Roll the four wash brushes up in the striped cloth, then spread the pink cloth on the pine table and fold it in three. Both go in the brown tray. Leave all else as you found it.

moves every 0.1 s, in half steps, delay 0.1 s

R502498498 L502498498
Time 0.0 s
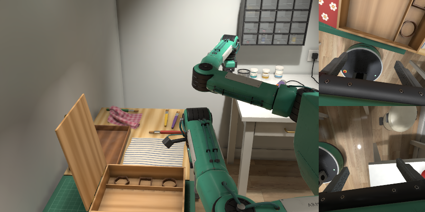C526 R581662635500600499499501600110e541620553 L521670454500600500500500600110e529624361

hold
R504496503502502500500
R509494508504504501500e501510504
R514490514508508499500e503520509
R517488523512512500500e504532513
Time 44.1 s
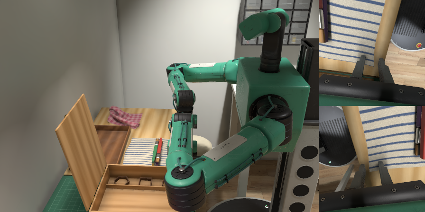C526 R520700556499600500401499512030e517651648 L513700503499600500599501488030e509641410

hold
L502504500
hold
hold
R500502502500500500492 L500502500500500500493
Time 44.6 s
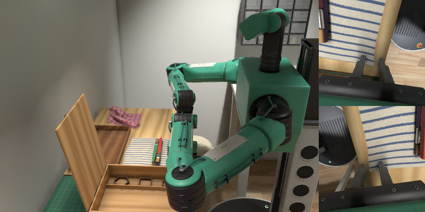C526 R520700556499600500401499512030e517651648 L513700503499600500599501488030e509641410

R496502501 L496502501
R494502501500500500492 L494502501500500500492
R491502503 L494502501
R491504503500500500493 L494502501500500498493
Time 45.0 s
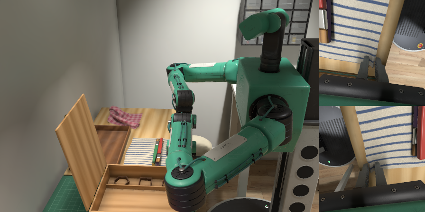C526 R518700556499600501401499512015e517651648 L512700503498600500599502488015e509641410

R491504503 L491502503
R491502503500500500495 L491502503500500500495
R491502503 L492504501
R494504501 L494502501
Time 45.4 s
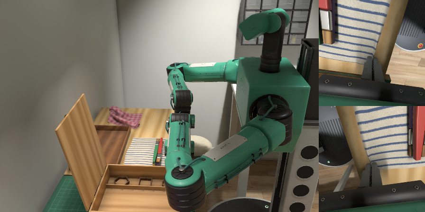C526 R517700557499600501401499512002e518651649 L510700503499600500599501488002e509641410

hold
hold
R500502502 L500502500
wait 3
R512500500 L512500498
R525496498 L525496498
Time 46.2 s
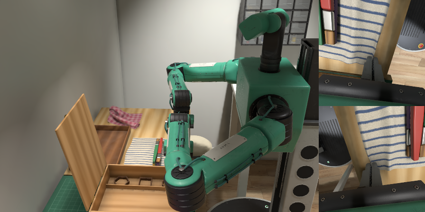C526 R516700557499600501401499512002e517651649 L510700503499600500599501488002e509641410

R531494497 L531492497
R527492498 L527490496
R518494499 L516494499
R506494501 L506494501
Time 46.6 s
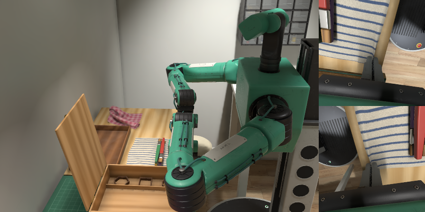C526 R521699556499600500401499512002e517651648 L515699503499600500599501488002e509641409

R492482501 L493484503
R481468503 L481468503
R471456503 L471456503
R463452506 L463452504
